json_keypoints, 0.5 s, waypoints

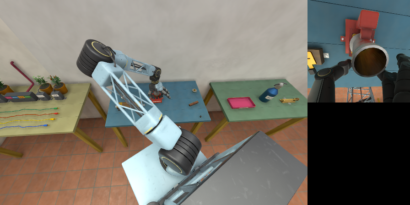R 572 -237 88, -10 -6 -99, -44 -89 10, 31, tips 0 -28 175, 30 111 168, 0 26 178, -30 111 168. Camera 3 163 924, 51 -33 -80, -54 -84 0
{"arm": {"points": [584.8, -230.1, 206.8, 583.5, -213.9, 85.2, 561.1, -259.7, 90.1], "thumb": [0.0, -28.4, 175.3], "index": [30.3, 110.6, 167.9], "middle": [0.0, 26.1, 177.5], "ring": [-30.3, 110.6, 167.9]}}

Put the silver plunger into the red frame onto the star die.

{"arm": {"points": [575.8, -170.1, 244.9, 580.4, -162.5, 123.6, 561.1, -197.6, 127.3], "thumb": [0.0, -25.5, 175.7], "index": [30.3, 125.0, 156.9], "middle": [0.0, 23.3, 177.7], "ring": [-30.3, 125.0, 156.9]}}
